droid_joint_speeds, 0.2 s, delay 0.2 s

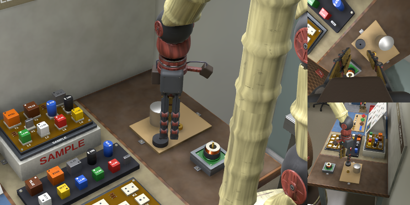R joints -8 12 32 105 -1 32 -60, 509 63 921, -1 -1 -100, 92 -38 -1, 55. Torso joints 251. Camera -397 452 1744, 74 -28 -61, -33 -94 3

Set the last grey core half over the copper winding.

[-0.01, 0.07, 0.02, -0.05, 0.00, -0.04, 0.00, 0.58, 0.000]
